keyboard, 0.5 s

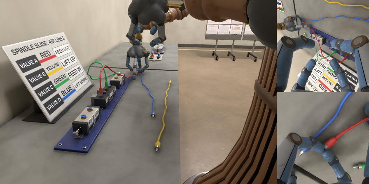R -8 407 1338, 0 100 -1, -99 0 14, 1, tips 0 -10 161, 124 0 172, 0 10 160, -135 0 167. L 25 104 811, -7 76 64, 68 51 -53, 60, tips 0 40 179, 40 0 179, 0 -40 179, -40 0 179. Base. Camera 414, 0 38 93, 100 0 0

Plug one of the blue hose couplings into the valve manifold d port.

R> z21 thumb 0 -6 3 index 14 0 -11 middle 0 9 5 ring -3 0 -3
